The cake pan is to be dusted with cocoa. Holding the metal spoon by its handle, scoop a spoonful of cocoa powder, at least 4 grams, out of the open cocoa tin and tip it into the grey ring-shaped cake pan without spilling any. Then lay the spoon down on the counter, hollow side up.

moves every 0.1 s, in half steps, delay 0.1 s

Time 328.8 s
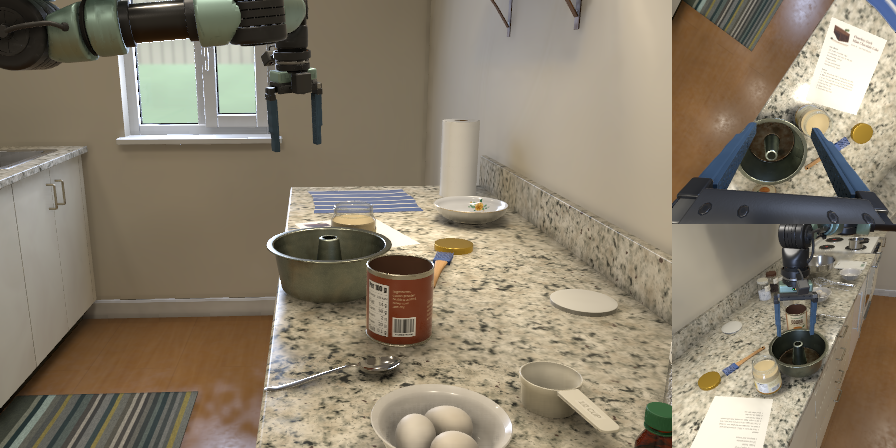C515 R485538551503599512584491553080e477482468

hold
R501502492502502500500
R502508482504508500500
R506516461508516497500
R508522441512524497500
R508528425516528496500
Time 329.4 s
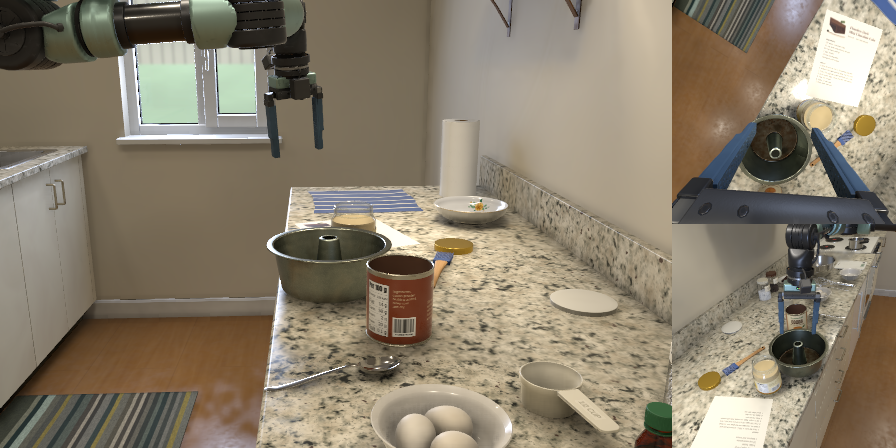C515 R487542543506598518590487542080e478484457

R508530417518530496500
R507530413518532496500
R509530411516532498500
R511530410516532498500
R511532408516532496500
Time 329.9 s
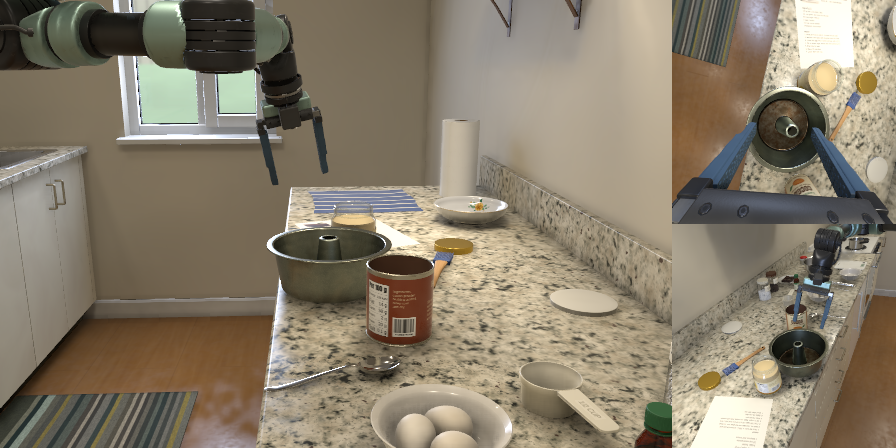C515 R489549521516594529597480514080e472490431

R509532407516532496500
R506532405518532496500e410548403
R508532405518532496500
R508532403516532496500
R506532403516532496500
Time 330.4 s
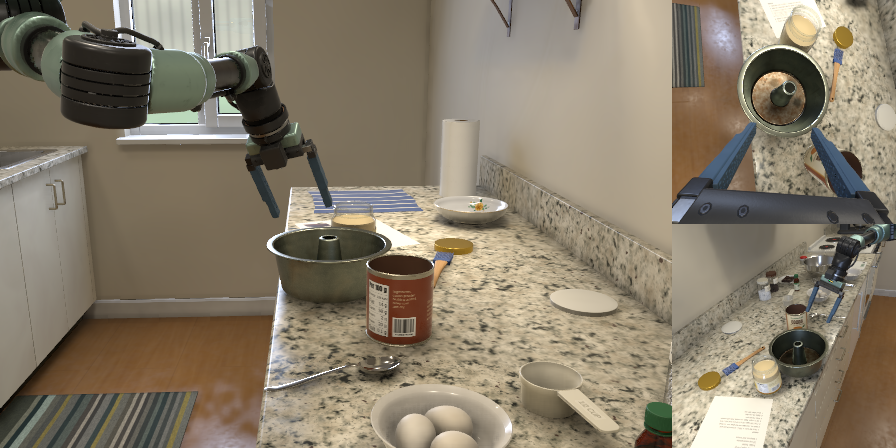C515 R491558495530588538595476481080e449502403

R504530405516532496500
R504530405516532496500
R503530407516532496500
R501530409516532496500
R501530411516532496460
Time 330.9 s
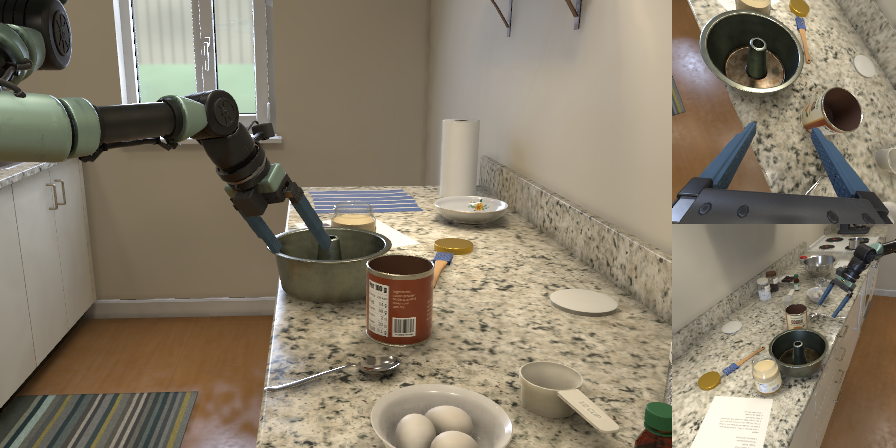C515 R492566469545580540583478449080e415511390

R502530415518532496460
R502530419518532496460
R502528421516532496472
R503528425516532496500
R503528431518532496500
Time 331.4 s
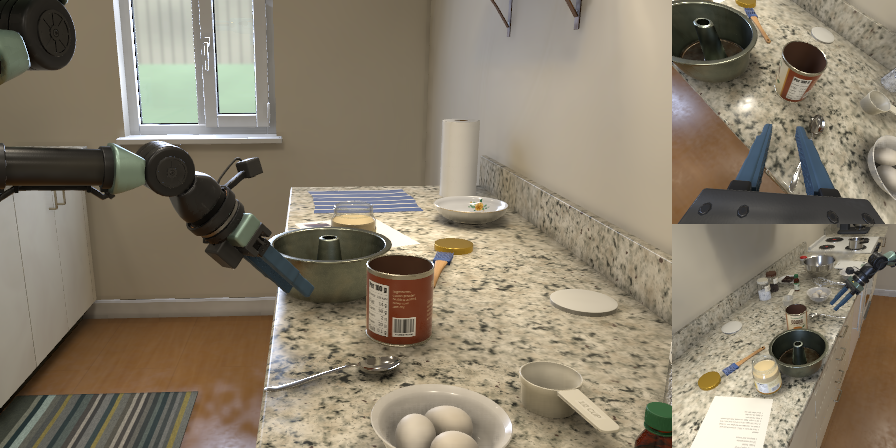C515 R492575445561571535561487422034e385516393

R504526435518532496500
R504526441516532496500
R505526447514530497500
R504522457512526497500
R503514472508518497500
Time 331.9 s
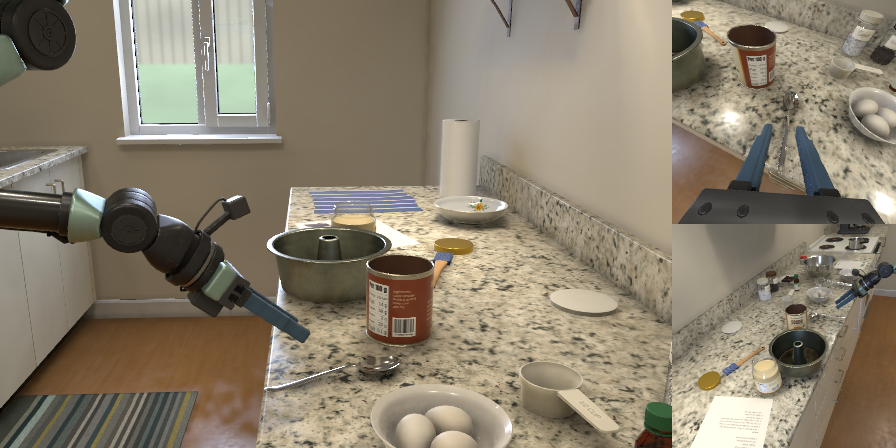C515 R493582429572564526536498407034e375523400

R501508486506508499500
hold
hold
R502502502
R504510504498502500500
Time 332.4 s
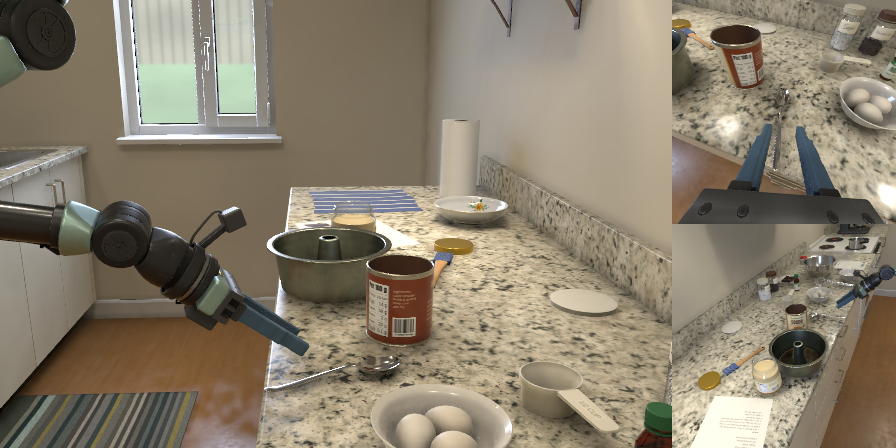C515 R493583427574563525532501405034e374524400

R509522505
R513534509
R517542510
R517540508500502500500
R513534507
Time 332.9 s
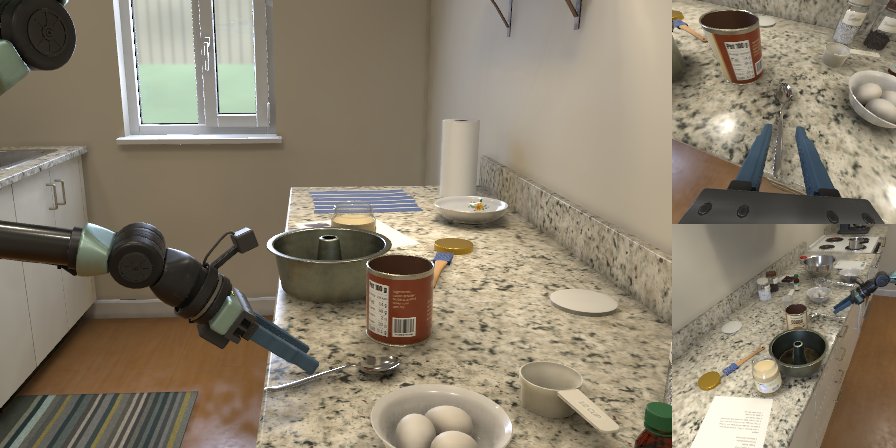C515 R497591429574563524531500405034e377530403

R507528505
R502520502
R500514500
R500508500
R500504500
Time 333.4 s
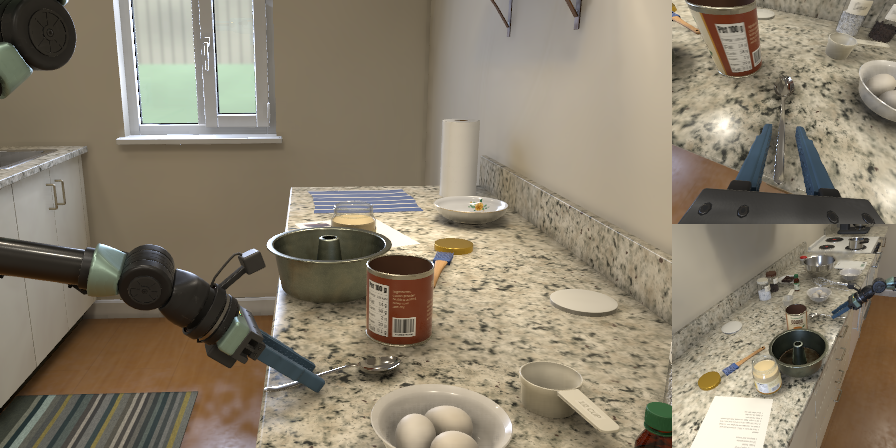C515 R498597430574563524531500405034e380534405

hold
hold
R500500500500500500466
hold
hold
hold
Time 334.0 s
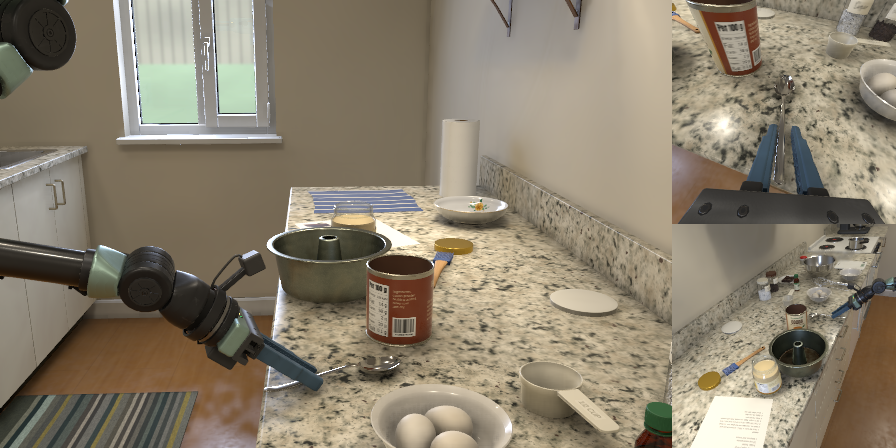C515 R498597430574563524531500405013e380534405

hold
hold
R500488500
R500474500
R502450500498496504500
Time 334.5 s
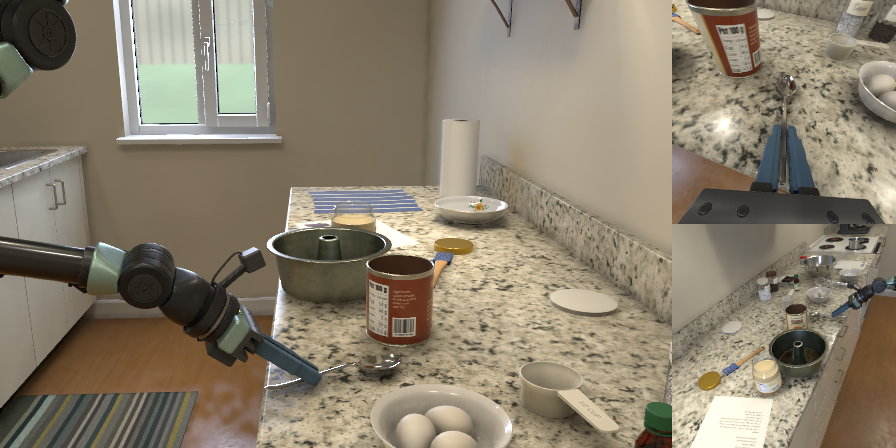C515 R498595430574563524531500405009e379533405

R504430498497492510500
R506414501494490517500
R507404505492488521500
R509402511490486525500
R512404517489484529500
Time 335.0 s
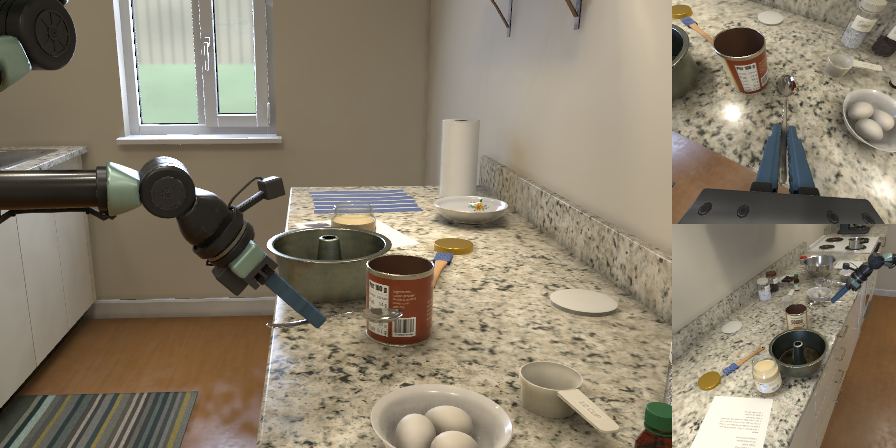C515 R500571431559576526540500408009e390518393

R517412524485484530500
R519422530485484530500
R520434534485486530500
R522442536483486528500
R524452538481486528500
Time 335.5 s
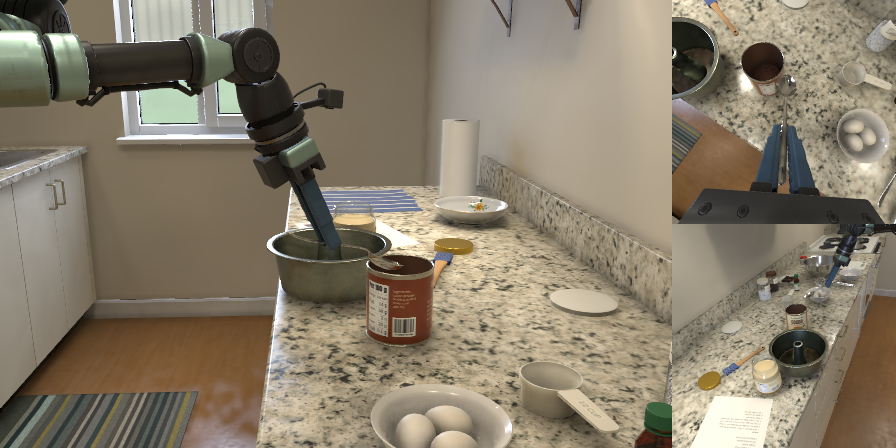C515 R505551440531593520553500415009e421495388

R524460540481484528500
R526470542481486526500
R526478540479486526500
R526484538479486526500
R526490536480488522500
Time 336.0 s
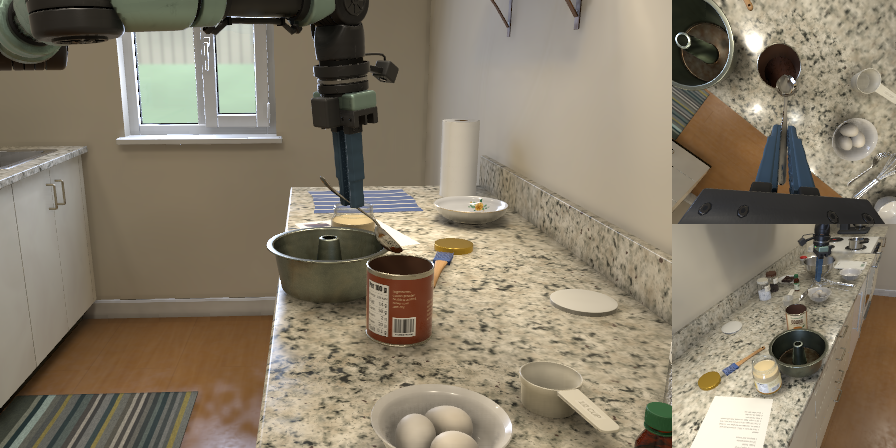C515 R512543450503600503564500423009e450481402

R519496526485492516500
R512498515491494509500
hold
hold
R500500498500500500500
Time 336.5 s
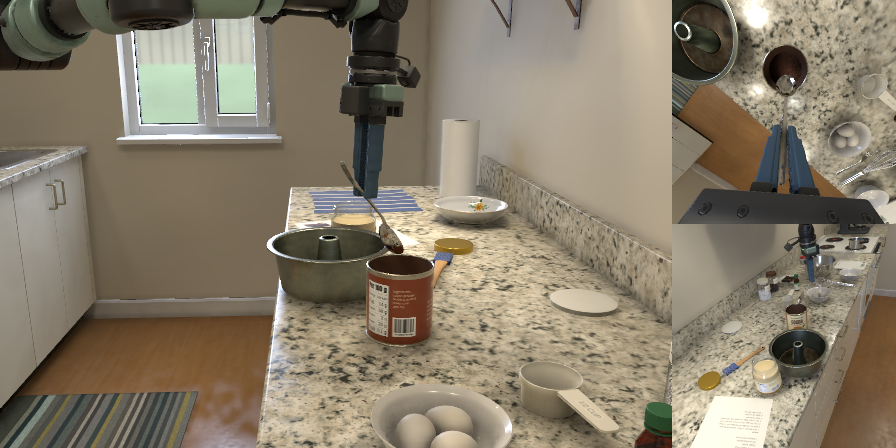C515 R515542454495600495568500426009e459479411

hold
R500504502498500502500
R501522508489500509500
R504540516480498516500
R508544517478498520500
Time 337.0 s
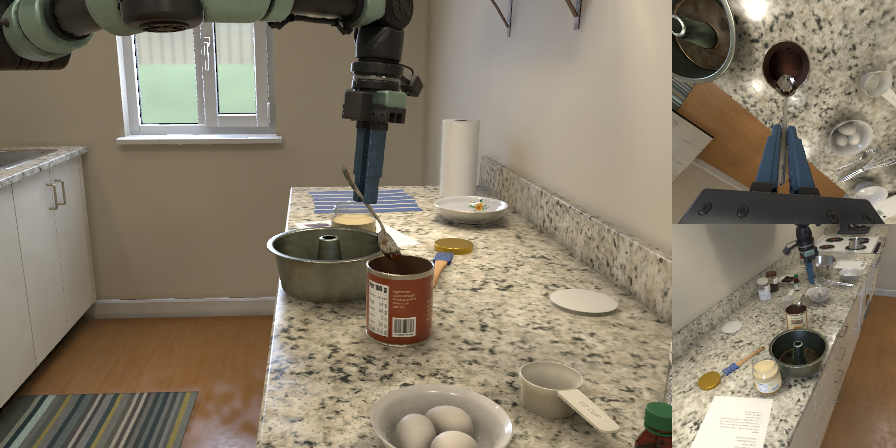C515 R515545455490599490568499427009e461479414

R512540515478498520500
R513534513480500520500
R513534513482500518500
R511542509485500516500
R509548507489498509500
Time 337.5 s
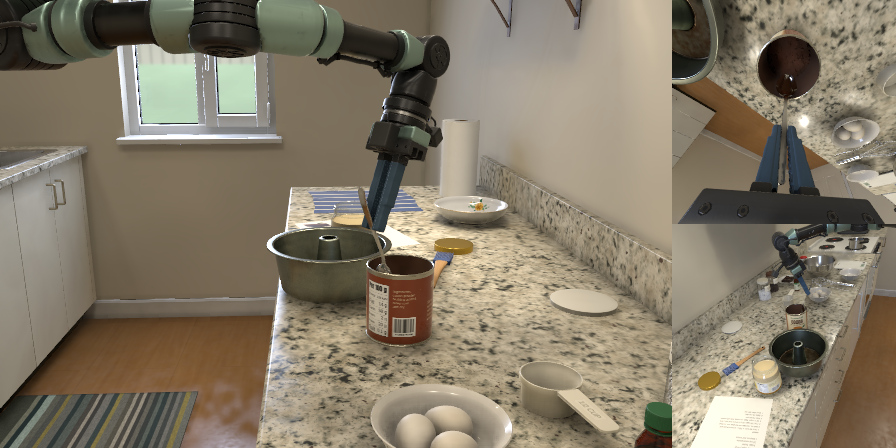C515 R518556459471591471569499427009e473485435

R505542506494498505500
R505530506498500500500
R506520503502500498500
R507516505506500495500
R507516505507500491500
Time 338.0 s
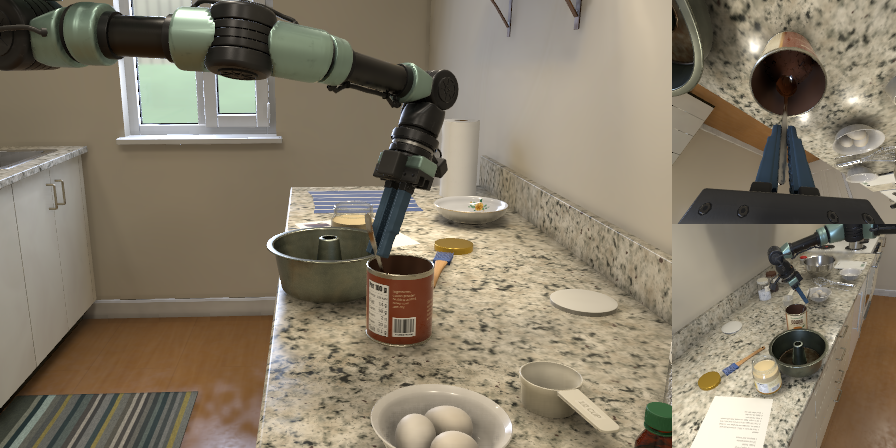C515 R520566461469590469569499428009e476492443

R502516504511500489500
R502514502513500487500
R502512502513500487500
R504510504511500489500
R507510507509500491500
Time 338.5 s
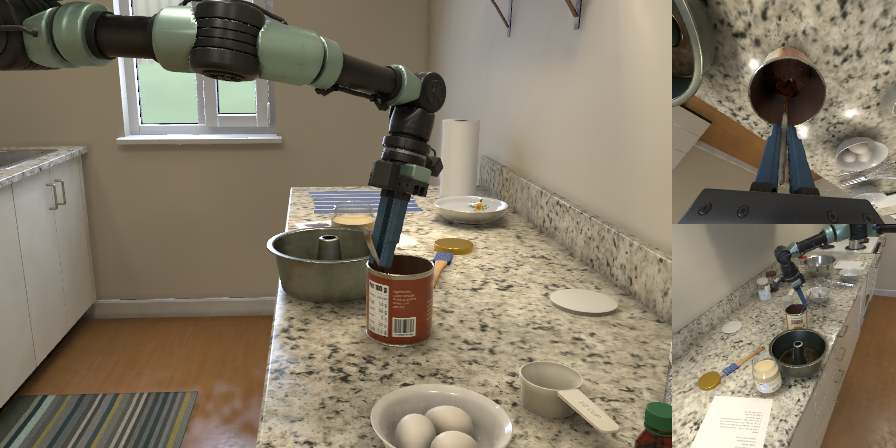C515 R520569462479595478569498428009e474492435

R509508509507500493500
R509506509505500493500
R509506507507500491500
R505508506511500489500
R502512504515500486500
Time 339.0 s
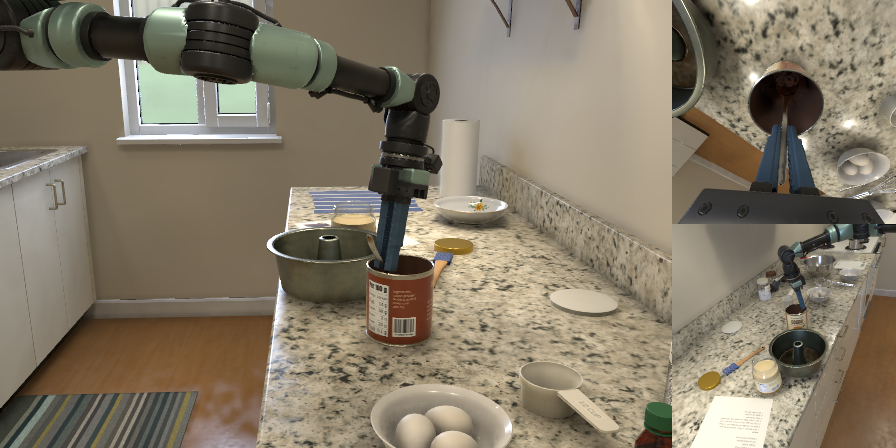C515 R523571464487598485569498427009e472493431

R502510502515500484500
R500496498513500487500
R495482494509500491500
R489482489515502486500
R482490484522500478500
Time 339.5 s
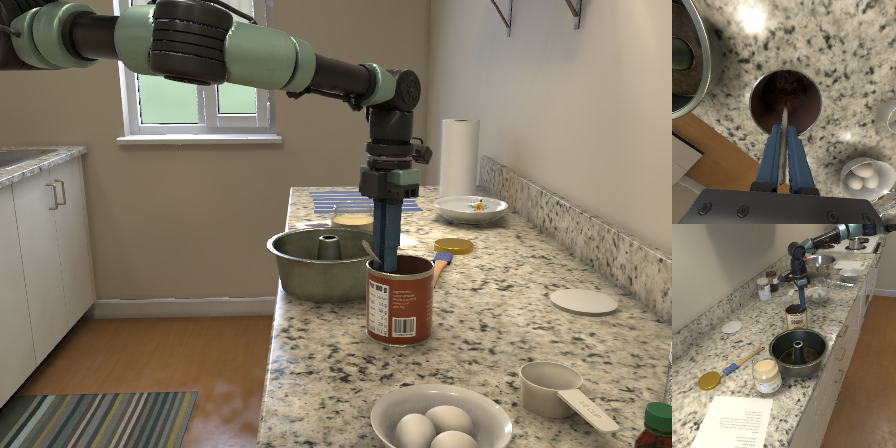C515 R522570463501600498568498427009e464493417

R480492482525500473500
R480490484525500473500
R482492484526500475500
R482496484526500475500
R482500484525500473500
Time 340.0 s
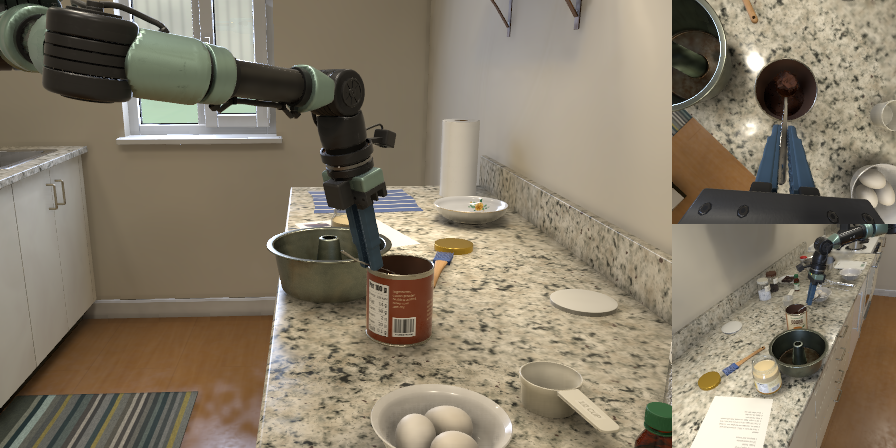C515 R517568458524595519568498427009e447496400

R482502486525500473500
R485502487525500473500
R487504487524500476500
R489502489522500478500
R491498493520500478500
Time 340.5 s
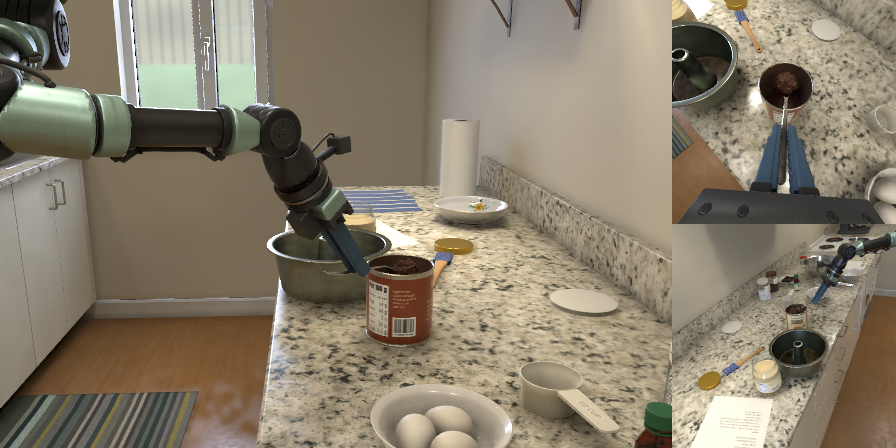C515 R513569455546580540567498426009e422508390

R494498497522500476500
R496496498522500476500
R498494498518500482500
R500494498513500489500
R500496500505500493500
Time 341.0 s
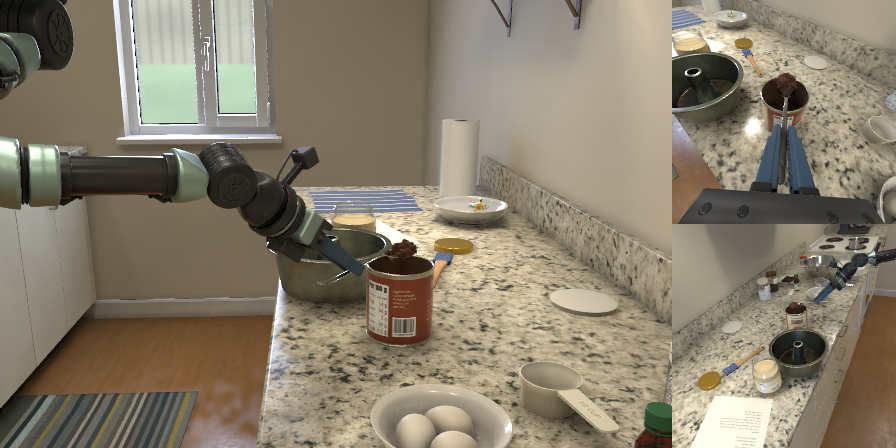C515 R512567453560561553567499426009e405518391

hold
hold
hold
hold
hold
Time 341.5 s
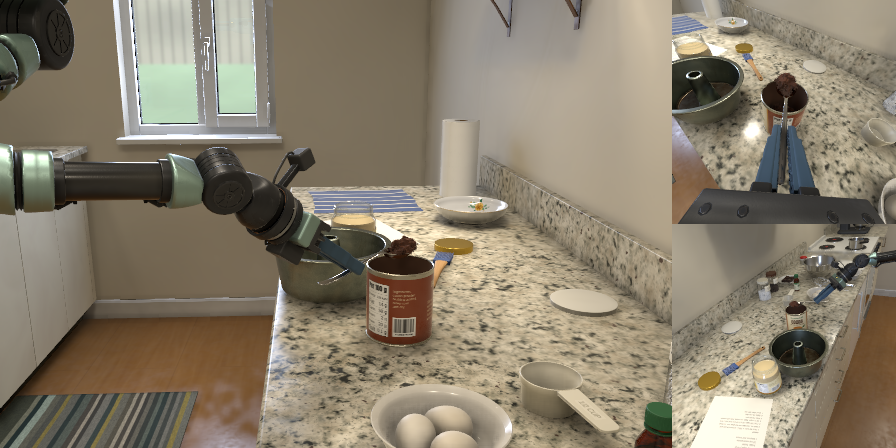C515 R512567454561559553567498426009e403520392

hold
R498500502500498500500
R493500507
R487502515502494500500
R480502522502490498500
R473504529502488498500
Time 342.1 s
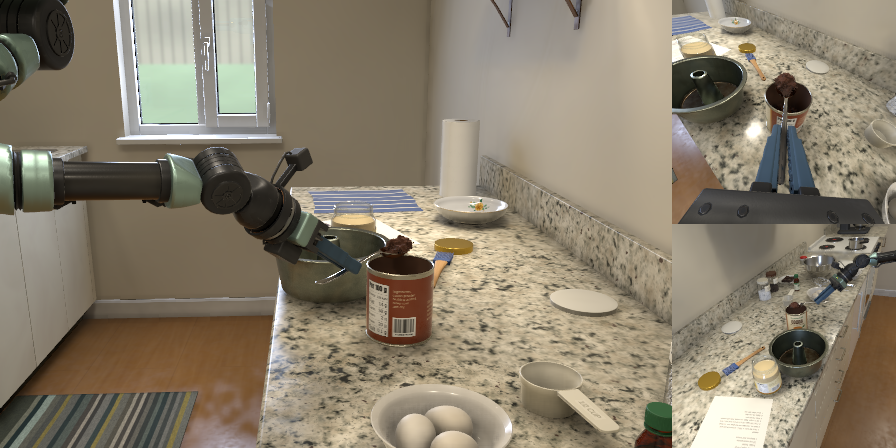C515 R510567456559558556569498428009e402520392

R468504537502486498500
R462504544502482498500
R461502548502482500500
R459502550502482500500
R461502548500480500500
